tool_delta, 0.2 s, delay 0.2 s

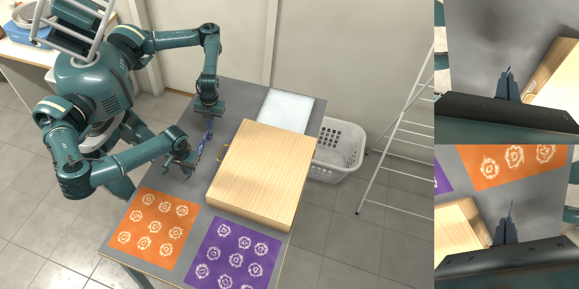R -157 981 640, 3 100 8, -92 0 39, 2. L -74 984 854, -4 100 -8, 95 1 -30, 2. Base. Camera 1091, -4 79 61, 100 5 0

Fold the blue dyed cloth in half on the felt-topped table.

R500504500500500500498 L501496500500500500501 B500500500
